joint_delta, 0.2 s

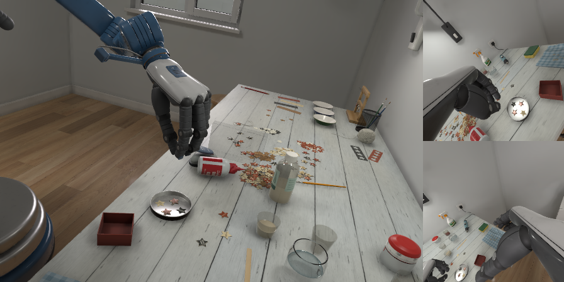R joints 47 67 -40 143 -149 97 -42, 651 -319 357, 65 37 -66, 44 -89 -6, 136, tips 21 -15 175, 30 148 177, 6 149 178, -18 150 173, -40 147 146. L joints 57 14 -60 83 26 -63 38, 888 -84 138, 21 -8 -98, -90 36 -22, 4, tips 21 -54 176, 34 -79 178, 9 -79 178, -14 -57 94, -30 -55 85. Torso joints 357. Camera 1093 -657 453, -21 88 -43, 94 30 16

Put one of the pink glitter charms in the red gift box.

R500501501500501498500500 L529455494402564466455501t500501501i500501500m500500500r500500500l500500500
